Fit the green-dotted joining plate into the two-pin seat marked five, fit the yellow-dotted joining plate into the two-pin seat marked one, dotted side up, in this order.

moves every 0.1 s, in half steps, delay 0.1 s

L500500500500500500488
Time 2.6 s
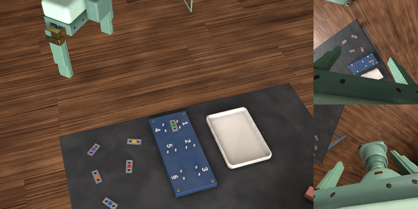C549 R429610285500600500453500412110e384563228 L469624381500600499548500588110e427599432

L509508500500492500500
R498498501 L522524500500480500487
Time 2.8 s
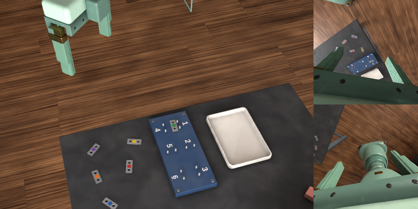C549 R429610285500600500453500412110e384563228 L469624381500600499547500588098e427599432

L539542498500474500500
L556554496500472500482e522530482
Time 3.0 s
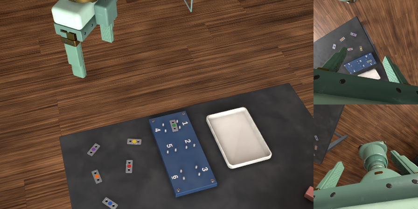C549 R429610285500600500453500412110e384563228 L471627381500600499541501591085e428600432

L565562496502472499500e528536475
R499500498 L565564496501472497488e530546470
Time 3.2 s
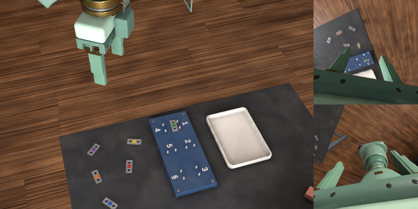C549 R429610285500600500453500412110e384563228 L477633381500600499531501595067e430604430

L565564496499472498500
L565564496499472498481
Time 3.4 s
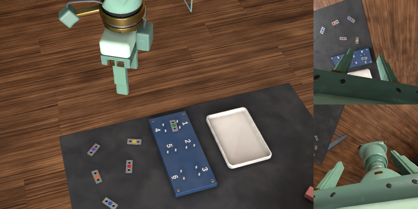C549 R429610285500600500453500412110e384563228 L486642380500600500519501598055e434609426

L564566497502472499500
L561568496502472499500
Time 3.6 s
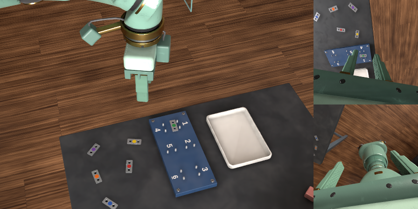C549 R429610285500600500453500412110e384563228 L494649380499600499508501600036e437614422

L552566496501472497500e518550455
L539560498501472497500e511544463
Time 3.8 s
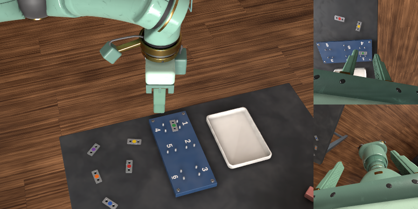C549 R429610285500600500453500412110e384563228 L500657379499600500497500600036e440619417

L527550500501476497500e505532475
L518538500501480497500e503522483
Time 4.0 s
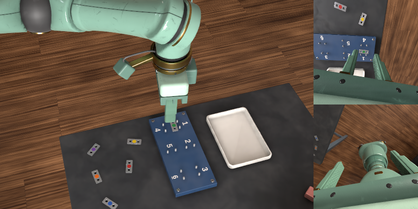C549 R429610285500600500453500412110e384563228 L504663379499600500487500599036e441624412

L509522500501486497500e500514491
hold
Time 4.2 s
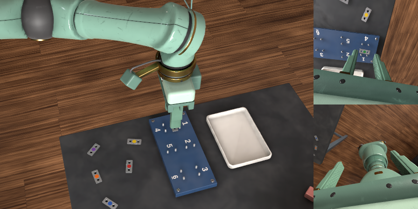C549 R429610285500600500453500412110e384563228 L506667379499600500480500598036e442627410

hold
hold
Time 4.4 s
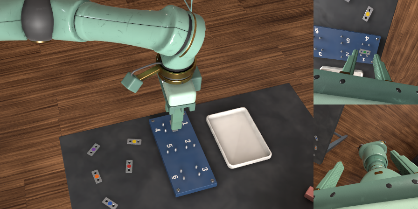C549 R429610285500600500453500412110e384563228 L506667379500600500479500598036e442627410

hold
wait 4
L499510498499500498500
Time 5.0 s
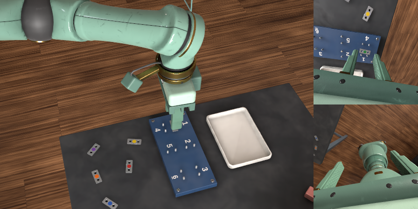C549 R429610285500600500453500412110e384563228 L506667379500600500479500598036e442627410

L499520498500500496500
L499522498
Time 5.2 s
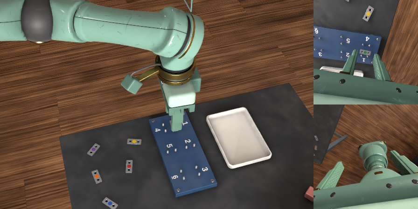C549 R429610285500600500453500412110e384563228 L506669379501600500479500598036e441628410

L500516500
L500512500
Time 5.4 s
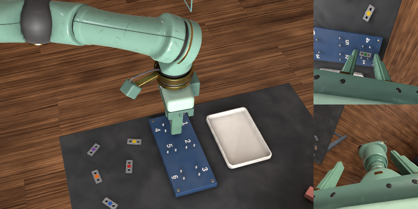C549 R429610285500600500453500412110e384563228 L506671379502600500479500598036e441629410

L499506498
L499504498
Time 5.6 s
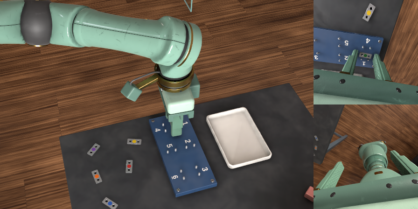C549 R429610285500600500453500412110e384563228 L506672379502600500479500598036e440630410

hold
L498500501
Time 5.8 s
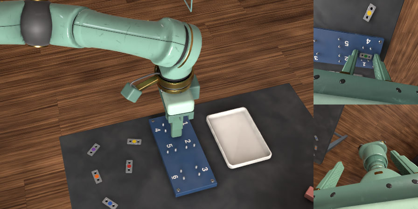C549 R429610285500600500453500412110e384563228 L506673379502600500479500598036e440630410

L498500501
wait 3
L498500501500500500488
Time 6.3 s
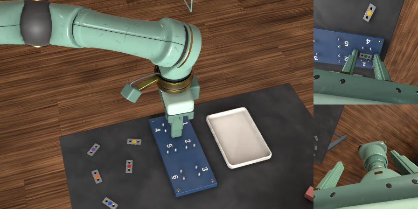C549 R429610285500600500453500412110e384563228 L506673379502600500479501598036e440630410

hold
hold
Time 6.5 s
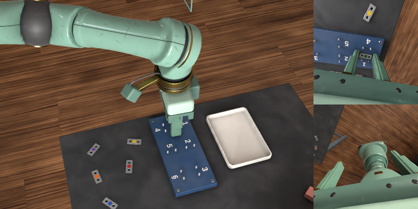C549 R429610285500600500453500412110e384563228 L506673379502600500479501598027e440630410

L500500500
L500500500500500500495
hold
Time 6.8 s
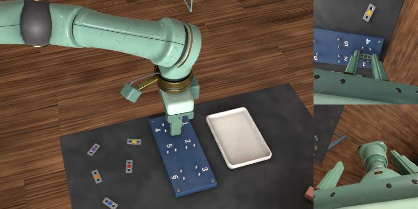C549 R429610285500600500453500412110e384563228 L506673379502600500479501598028e440630410

hold
L499486498
L498474496500502500500
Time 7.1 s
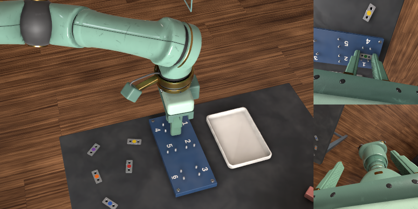C549 R429610285500600500453500412110e384563228 L506673379502600500479501598028e440630410

L499474494500516500500
L498484492500530500500
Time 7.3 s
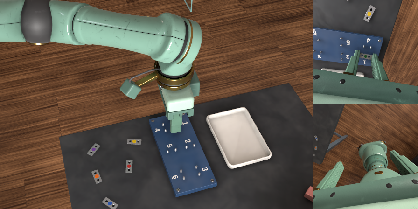C549 R429610285500600500453500412110e384563228 L506670378502600500481501598028e441629410

L497490490501536502500
L499492489500536500500
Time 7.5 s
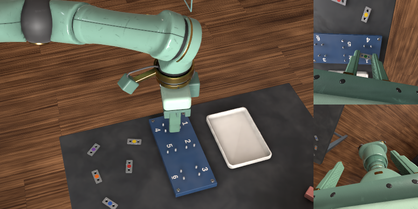C549 R429610285500600500453500412110e384563228 L506668377502600500494501600028e441629410

L498494487500536500500
L497494486500538500500e504510487
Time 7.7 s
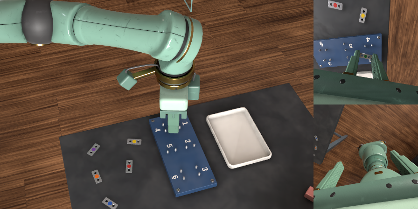C549 R429610285500600500453500412110e384563228 L506668376502600499508500600028e442629409

L498496483500538500500
L497498486500536500500
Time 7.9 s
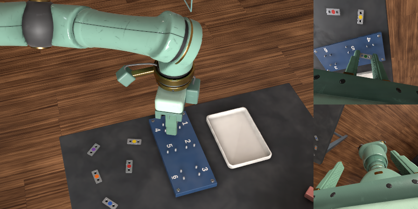C549 R429610285500600500453500412110e384563228 L506667374502600499523501597028e442630408

L497498486500536500500
L497498486500536500500
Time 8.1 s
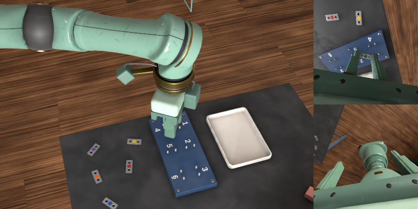C549 R429610285500600500453500412110e384563228 L506667373502600499533500594028e442630407

L497500486502536499500
L499500485502536499500
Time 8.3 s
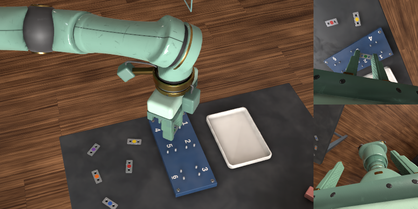C549 R429610285500600500453500412110e384563228 L505667371501600499546500589028e443631406

L499500485500536500500
L497500486500536500500e503512483
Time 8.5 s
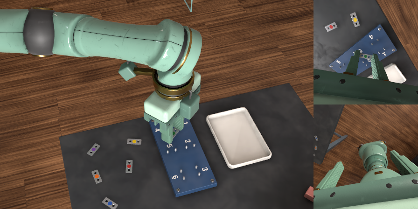C549 R429610285500600500453500412110e384563228 L505667369502600499561499580028e443632404

L497502486500536500500
L497502486500536500500
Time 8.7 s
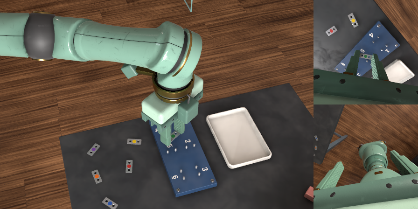C549 R429610285500600500453500412110e384563228 L505667368502600499571500570028e443633403

L497504486503536501500e504498496
L497504486502536499500e504496498
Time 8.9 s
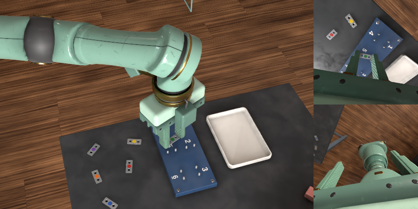C549 R429610285500600500453500412110e384563228 L505668366501600499580499560028e444634401

L498504487500536500500
L497504490498536501500
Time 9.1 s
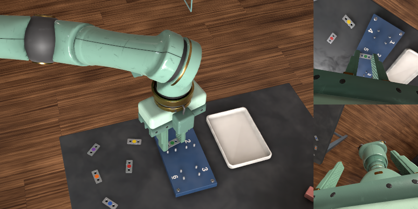C549 R429610285500600500453500412110e384563228 L505668365502600500588499548028e444633401

L499502494500530500500
L498502496500522500500
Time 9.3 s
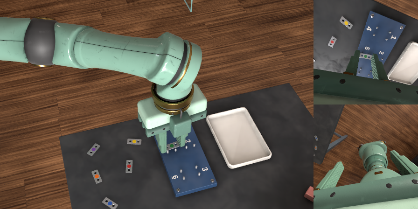C549 R429610285500600500453500412110e384563228 L505669364501600499593499536028e444634400

L499500498500512500500
hold
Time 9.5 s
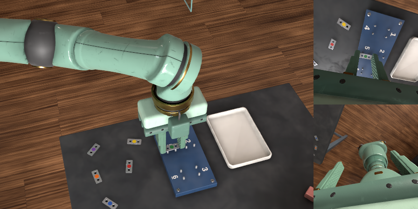C549 R429610285500600500453500412110e384563228 L505669363501600499596499529028e444635400

hold
hold
L498502501
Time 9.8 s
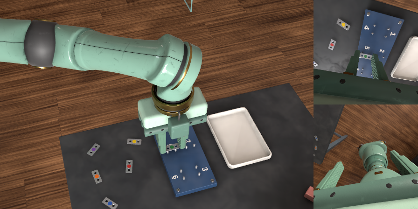C549 R429610285500600500453500412110e384563228 L505669363501600499596499528028e444635399

L498504501
L500506500
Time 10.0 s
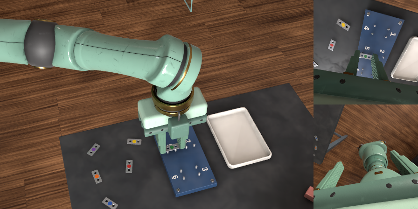C549 R429610285500600500453500412110e384563228 L505670363501600499596499528028e444635399

L500506500
L498506501
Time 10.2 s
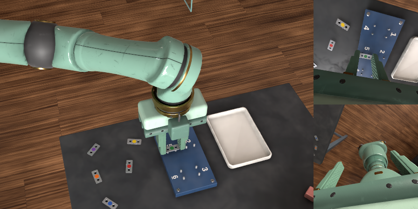C549 R429610285500600500453500412110e384563228 L505670363501600499596499528028e444635399

L498506501
L498506501
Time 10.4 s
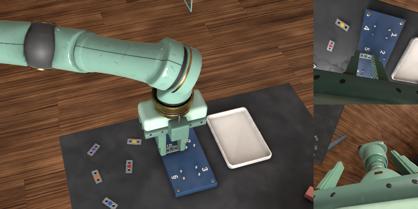C549 R429610285500600500453500412110e384563228 L505671363501600499596499528028e444636399

L498504501
L500504500
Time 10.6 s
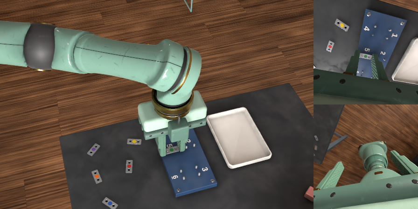C549 R429610285500600500453500412110e384563228 L505672363501600499596499529028e443636399

L500504500
L498504501
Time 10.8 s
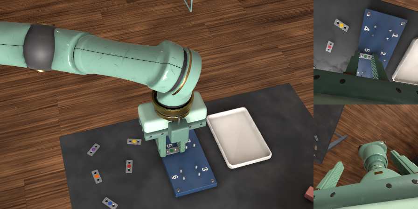C549 R429610285500600500453500412110e384563228 L505672363501600499596499528028e443636399

hold
hold
L498500501500500500510
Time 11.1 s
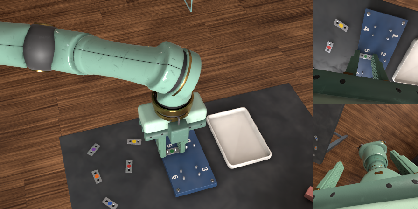C549 R429610285500600500453500412110e384563228 L505673364501600499596499528028e443637399

L500500500500500500505
L500500500
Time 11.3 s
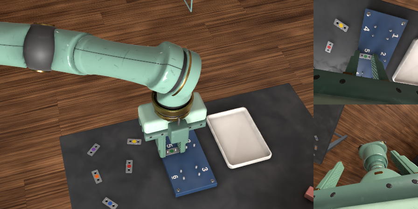C549 R429610285500600500453500412110e384563228 L505673364501600499596499528037e443637399

hold
hold
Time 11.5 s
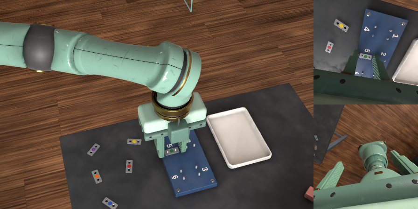C549 R429610285500600500453500412110e384563228 L505673364501600499596499528033e443637399

L500498500
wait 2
L496484502
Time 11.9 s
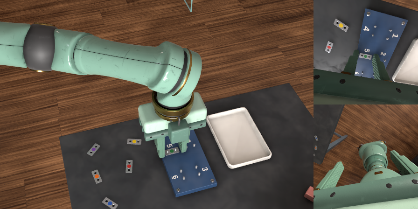C549 R429610285500600500453500412110e384563228 L505673364501600499596499528033e443637399

L488472504499502498500
L470472513502516499500
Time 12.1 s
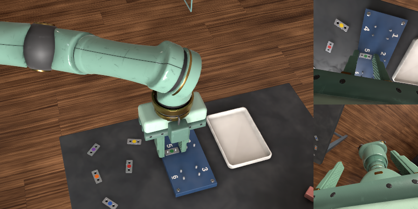C549 R429610285500600500453500412110e384563228 L505672363501600499596499528033e443636399

L450480521502530499503
L433494527500536500500
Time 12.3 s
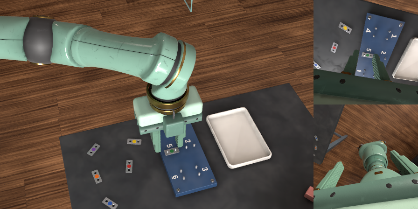C549 R429610285500600500453500412110e384563228 L502668365502600500597498524033e442634403

L426508530499534503500
L443514524499530503500
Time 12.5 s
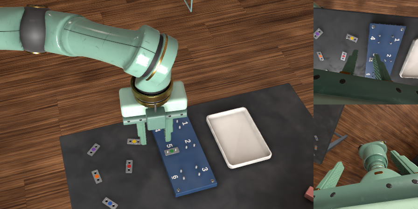C549 R429610285500600500453500412110e384563228 L495668368503600500599497510036e438633411

L465516515501524502500
L483512506501514502500
